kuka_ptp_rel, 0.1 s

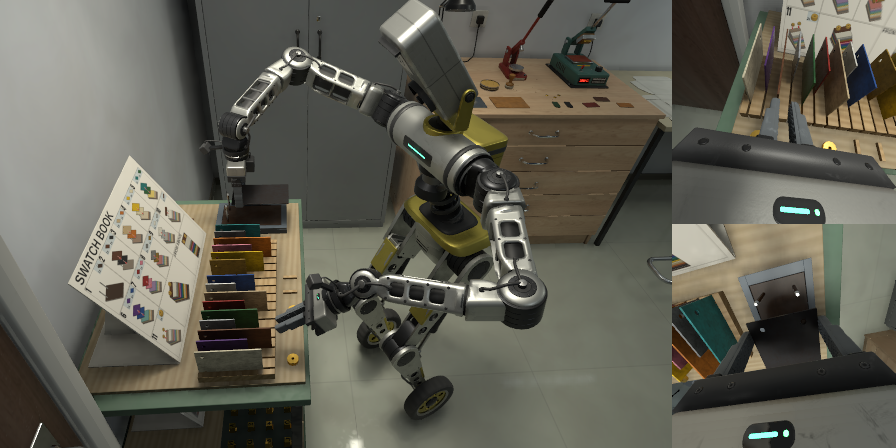R joints 115 40 -124 85 -69 76 -121, 509 -250 118, 0 0 -100, -39 -92 0, 89. L joints 82 60 -95 107 40 -33 48, 578 208 103, 78 -32 -55, -42 -91 -7, 14. Torso joints 395. Base. Camera 801 786 915, -39 -65 -65, -88 47 5

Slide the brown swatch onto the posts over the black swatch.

R: GRIP(75.0)
L: PTP_REL {A1 -0.08, A2 -1.01, A3 -0.24, A4 -1.72, A5 1.29, A6 0.54, A7 -0.71}
